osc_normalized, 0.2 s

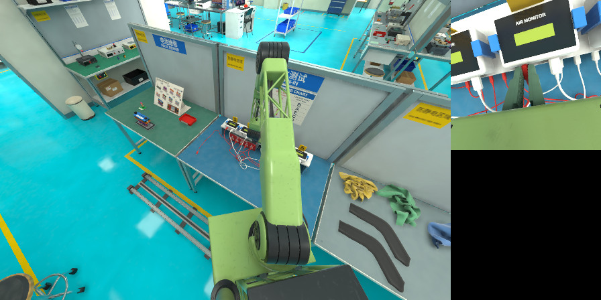R 777 -223 146, 37 -35 -86, -69 -73 0, 10. Base. Head -10 52. Camera 14 182 1088, 61 -11 -79, -17 -99 0

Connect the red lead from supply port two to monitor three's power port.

[0.000, 0.000, 0.000, 0.000, 0.000, 0.000, 0.51, 0.000, 0.000, 0.000, 0.000, 0.000]
